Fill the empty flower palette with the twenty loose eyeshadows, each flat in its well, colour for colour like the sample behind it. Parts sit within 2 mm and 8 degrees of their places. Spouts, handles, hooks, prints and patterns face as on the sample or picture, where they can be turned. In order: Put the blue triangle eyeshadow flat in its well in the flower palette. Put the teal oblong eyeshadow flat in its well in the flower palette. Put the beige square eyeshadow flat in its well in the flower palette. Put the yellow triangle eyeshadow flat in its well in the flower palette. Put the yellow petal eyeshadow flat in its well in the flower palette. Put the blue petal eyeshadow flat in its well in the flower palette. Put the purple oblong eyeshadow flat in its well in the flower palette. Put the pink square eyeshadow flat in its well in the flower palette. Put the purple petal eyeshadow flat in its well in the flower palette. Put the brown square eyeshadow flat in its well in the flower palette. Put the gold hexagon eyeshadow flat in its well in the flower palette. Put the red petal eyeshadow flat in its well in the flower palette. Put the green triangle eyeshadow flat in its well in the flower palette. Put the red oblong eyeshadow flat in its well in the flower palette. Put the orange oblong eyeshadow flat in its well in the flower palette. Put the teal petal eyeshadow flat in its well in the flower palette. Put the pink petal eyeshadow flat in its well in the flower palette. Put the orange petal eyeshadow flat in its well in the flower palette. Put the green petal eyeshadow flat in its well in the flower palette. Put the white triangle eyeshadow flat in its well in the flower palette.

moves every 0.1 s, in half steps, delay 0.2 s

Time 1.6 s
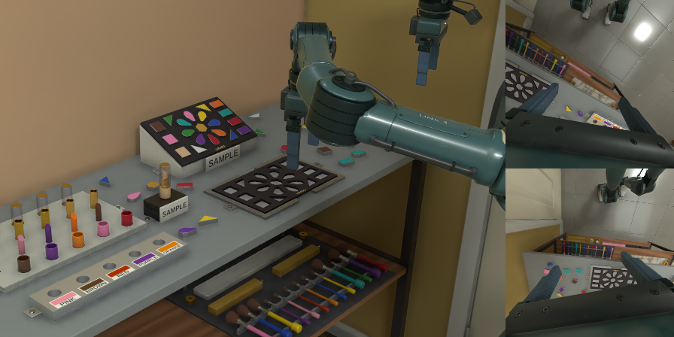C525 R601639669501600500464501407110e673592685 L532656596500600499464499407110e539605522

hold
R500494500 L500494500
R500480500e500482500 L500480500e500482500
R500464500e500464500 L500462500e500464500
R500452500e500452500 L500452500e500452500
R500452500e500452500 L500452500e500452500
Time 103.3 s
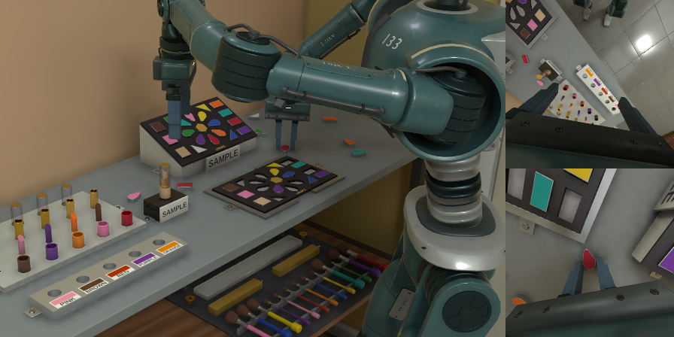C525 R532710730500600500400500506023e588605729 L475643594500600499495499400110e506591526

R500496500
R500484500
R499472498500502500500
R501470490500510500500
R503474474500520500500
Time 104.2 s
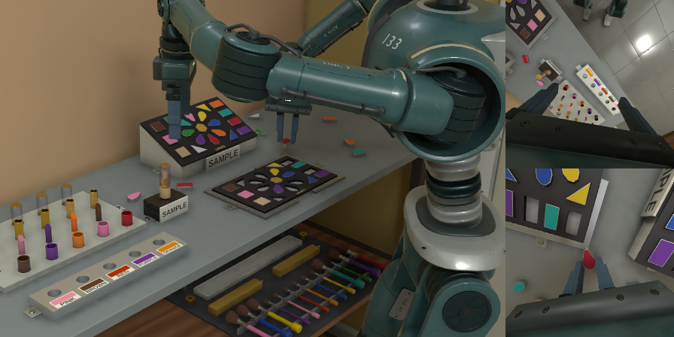C525 R532702718500600500404500528022e589600728 L475643594500600499495499400110e506591526

R507500409498538500500
R507500409498538500500
R507500409500538500500
R506500406500538500500
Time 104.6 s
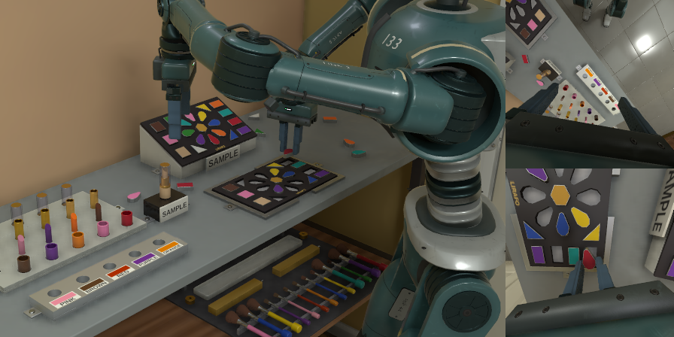C525 R533702702500600500413500549022e588604729 L475643594500600499495499400110e506591526

R507500409498538500500
R506502411498536500500
R506504413500536500500
R506506419500536500500
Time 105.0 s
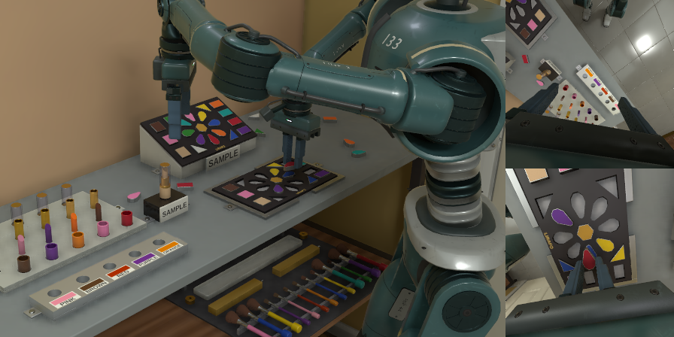C525 R534702683500600500429500570022e585615728 L475643594500600499495499400110e506591526

R505510441500534500500
R503514464499536498500
R503510482499562498500
R500504494500592500500
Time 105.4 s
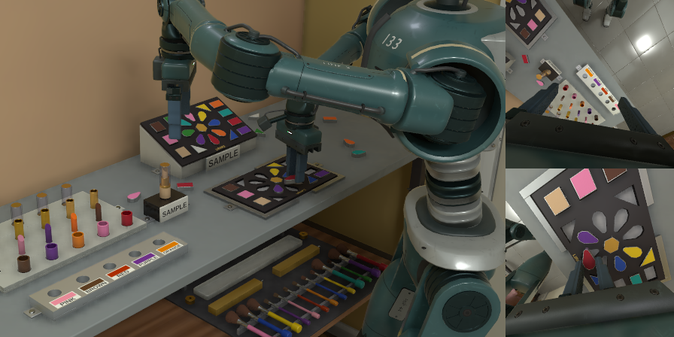C525 R535704670500600500449500586022e581629726 L475643594500600499495499400110e506591526

R500500500500610500500e502502499
R500500500500614500500
R500500502500614500500
R500502500498608500500
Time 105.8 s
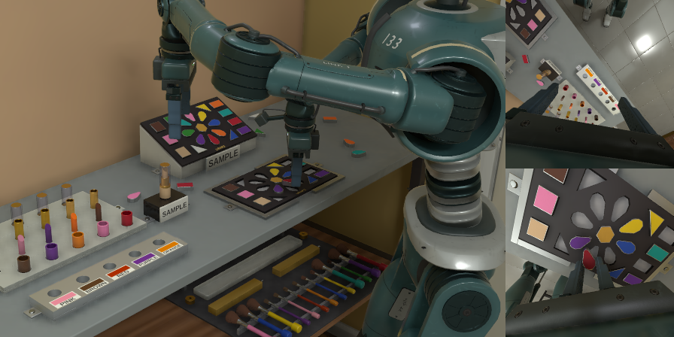C525 R535705669500600500529500596022e582631725 L475643594500600499495499400110e506591526

R500506500500568500500
R502510500500526500500
R500508500
hold
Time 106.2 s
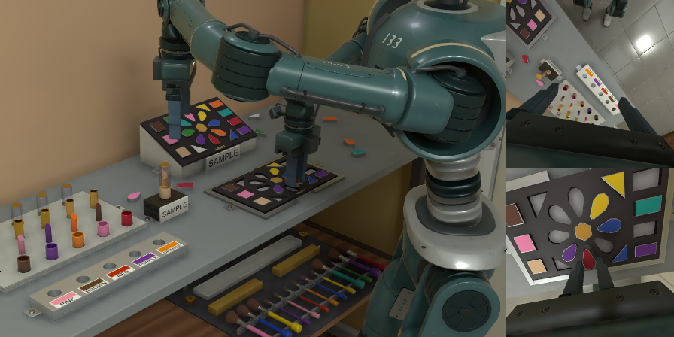C525 R535706669500600500565500576022e583633724 L475643594500600499495499400110e506591526

R500502500500500500500
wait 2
R498502500
R498504500
R498506500
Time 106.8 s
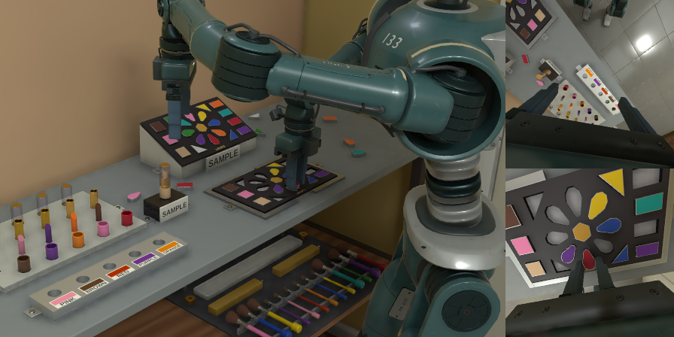C525 R535706669500600500565500576022e583633724 L475643594500600499495499400110e506591526

R500506500
R500508500
R500510500
hold
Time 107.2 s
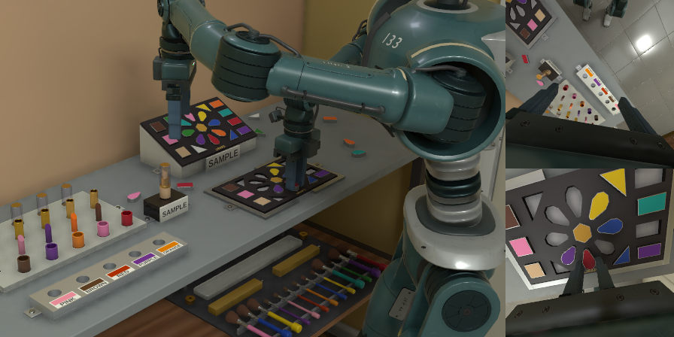C525 R535708669500600500565500576022e583634724 L475643594500600499495499400110e506591526

hold
hold
R500500500500500500504
hold
hold
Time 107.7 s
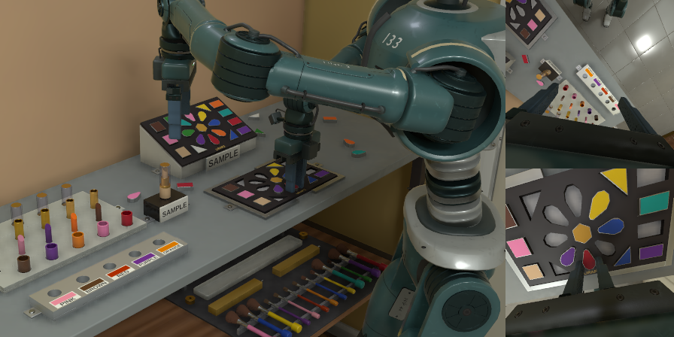C525 R535709669500600500565500576023e583634724 L475643594500600499495499400110e506591526

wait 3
R500492500
R500482502500502500505
R498476514500504500500
R498476531500506500500
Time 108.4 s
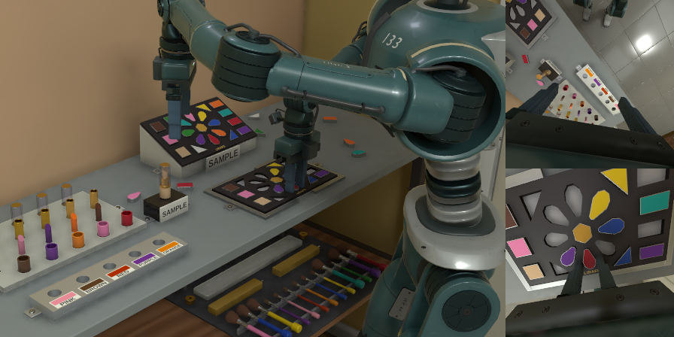C525 R535708669500600500565500576026e583633724 L475643594500600499495499400110e506591526

R497478561500508500500
R495482585500508500500
R488488604500510500500
R486492610500510500500
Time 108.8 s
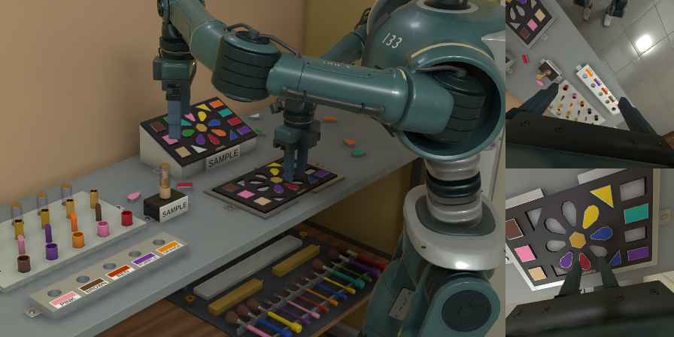C525 R535703678500600500568500573031e585619728 L475643594500600499495499400110e506591526

R481494613500510500500
R480494610500508500500
R475494611500508500500
R471492612500510500500
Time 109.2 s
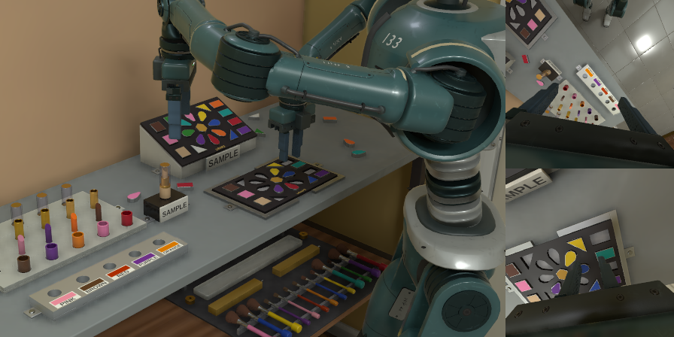C525 R532701701500600500573500568031e587603729 L475643594500600499495499400110e506591526

R468494609500510500500
R464494606500510500500
R460496605500510500500
R459500605502510500500
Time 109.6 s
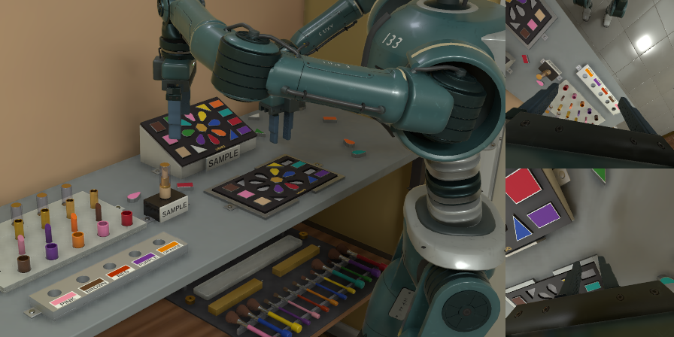C525 R526700724500600499578500563031e587603729 L475643594500600499495499400110e506591526

R458512601502508500500
R460524591502508500500
R469530564500508500500
R479528540502508500500
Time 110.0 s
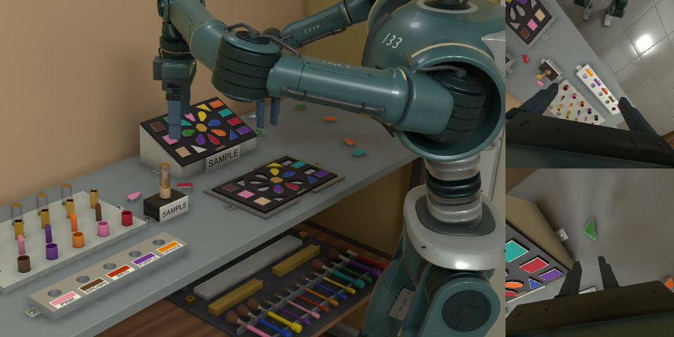C525 R517701746500600499582500557031e583619728 L475643594500600499495499400110e506591526

R489518518
R497508505
hold
R500500500
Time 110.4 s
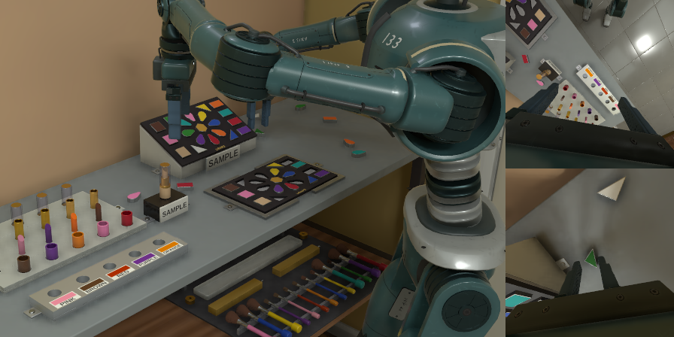C525 R514705753500600500584500554031e579627726 L475643594500600499495499400110e506591526

R500502500
R500516498
R500528498500500500497
R500524498
R500510500
